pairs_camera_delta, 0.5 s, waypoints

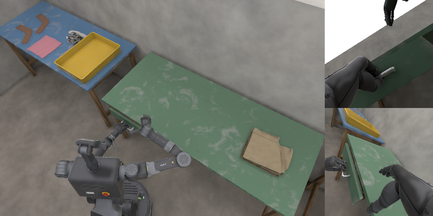R -137 131 1752, -1 37 93, -17 -92 36, 96, tips 15 -13 122, 21 105 124, 4 107 125, -12 108 121, -28 104 102. L -302 159 2008, 72 -36 60, -20 72 67, 0, tips 15 -41 123, 21 -48 125, 5 -44 121, -12 -47 121, -27 -48 109. Base. Camera 2458, -6 -55 -83

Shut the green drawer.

R: position x=-1 y=+0 z=+0 rotation rx=-0.4 ry=-0.3 rz=-0.6 thumb thumb_x=+0 thumb_y=+0 thumb_z=+0 index index_x=+0 index_y=+2 index_z=-1 middle middle_x=+0 middle_y=+0 middle_z=+0 ring ring_x=+0 ring_y=+0 ring_z=+0 little little_x=-1 little_y=+1 little_z=-1 | L: position x=+4 y=-5 z=+0 rotation rx=-0.1 ry=-0.4 rz=+0.2 thumb thumb_x=+4 thumb_y=-33 thumb_z=-18 index index_x=-4 index_y=+23 index_z=-13 middle middle_x=+0 middle_y=+3 middle_z=-1 ring ring_x=+0 ring_y=+0 ring_z=+0 | base forward=+0 left=-1 turn_left=+0.0
